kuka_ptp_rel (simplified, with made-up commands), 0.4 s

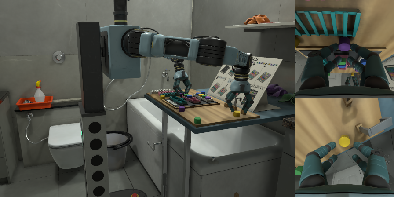R joints 83 53 -93 86 -94 81 -116, 526 -295 55, 0 0 -100, 87 -50 0, 40, tips 19 -28 131, 19 28 131, -19 28 131, -19 -27 131. L joints 88 50 -106 104 -79 53 48, 458 110 47, 0 -42 -91, 100 1 0, 25, tips 19 20 131, 19 -21 131, -19 -15 129, -19 14 129. Torso joints 724. Base. Camera -218 -1133 380, 33 91 -26, 94 -34 0

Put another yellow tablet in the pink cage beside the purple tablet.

R: PTP_REL {A1 -0.02, A2 -0.01, A3 0.00, A4 -0.08, A5 0.02, A6 -0.02, A7 -0.07}
R: GRIP(40.7)
L: PTP_REL {A1 4.13, A2 -3.74, A3 2.82, A4 1.83, A5 1.22, A6 3.63, A7 6.82}
L: GRIP(8.7)
L: SET_thumb({thumb_x 0.0, thumb_y 3.7, thumb_z 1.9})
L: SET_index({index_x 0.0, index_y -5.3, index_z 3.7})
L: SET_middle({middle_x 0.0, middle_y -6.0, middle_z 3.8})
L: SET_ring({ring_x 0.0, ring_y 6.5, ring_z 3.6})
